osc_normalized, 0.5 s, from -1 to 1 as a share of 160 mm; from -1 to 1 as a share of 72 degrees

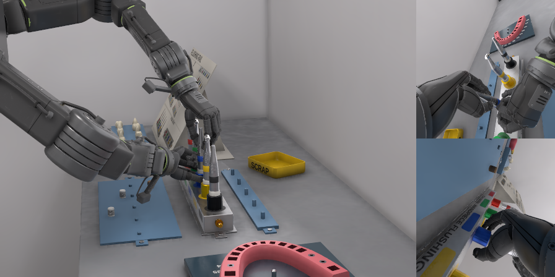R 541 6 55, 91 4 -42, -4 100 1, 41, tips 13 13 104, 20 66 105, 5 66 106, -8 34 54, -18 34 48. L 539 10 132, -1 1 -100, -68 73 1, 8, tips 11 -29 103, 18 -51 105, 3 -49 104, -10 -47 103, -23 -48 92. Base. Camera 329 -1433 514, 15 96 -25, 99 -16 -3

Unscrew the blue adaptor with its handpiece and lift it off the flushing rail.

[-0.001, -0.002, 0.007, -0.004, -0.003, -0.182, 0.00, 0.000, 0.000, 0.000, 0.000, 0.000, 0.000, 0.000, 0.000, 0.000, 0.000, -0.006, 0.008, 0.003, -0.005, 0.011, -0.002, 0.000, -0.003, -0.002, 0.000, 0.765, 1.00, 0.000, 0.000, 0.000, 0.000, 0.000, 0.000, 0.000, 0.000, 0.000, 0.000, 0.000, 0.000, 0.000, 0.000, 0.000, 0.000, 0.000, 0.000]
